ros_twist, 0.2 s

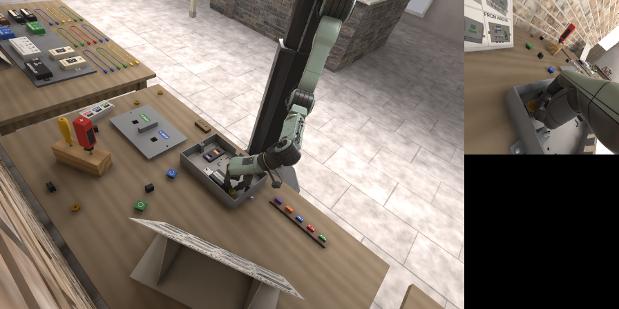R 631 -338 33, -4 -8 -100, -17 -98 8, 0, tips 21 43 147, 24 66 148, 8 54 76, -13 51 68. Base. Camera 1249 -484 835, -69 13 -71, 1 99 17

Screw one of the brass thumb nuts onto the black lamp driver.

twist: {linear: {x: 0.000, y: 0.000, z: 0.000}, angular: {x: 0.00, y: 0.00, z: 0.00}}
gripper: {position: 0.000}
thumb: {thumb_x: 0.000, thumb_y: 0.000, thumb_z: 0.000}
index: {index_x: 0.000, index_y: 0.000, index_z: 0.000}
middle: {middle_x: 0.000, middle_y: 0.000, middle_z: 0.000}
ring: {ring_x: 0.000, ring_y: 0.000, ring_z: 0.000}
cmd_vel: {linear: {x: -0.001, y: 0.000}, angular: {z: -0.01}}
